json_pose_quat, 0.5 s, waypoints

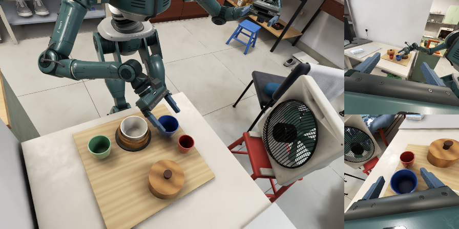R 550 -140 94, 73 38 -57, 47 -88 1, 97. L 390 333 325, 31 -95 -7, -95 -31 -10, 110. Base. Camera 858 -447 639, -45 46 -77, 53 83 19
{"right": {"position": [0.550, -0.140, 0.094], "rotation": [0.108, -0.859, -0.214, -0.452], "gripper": 0.097}, "left": {"position": [0.390, 0.333, 0.325], "rotation": [0.371, 0.571, -0.458, 0.572], "gripper": 0.110}, "base": [0.000, 0.000, 0.000]}

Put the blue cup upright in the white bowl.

{"right": {"position": [0.552, -0.140, 0.076], "gripper": 0.075}}
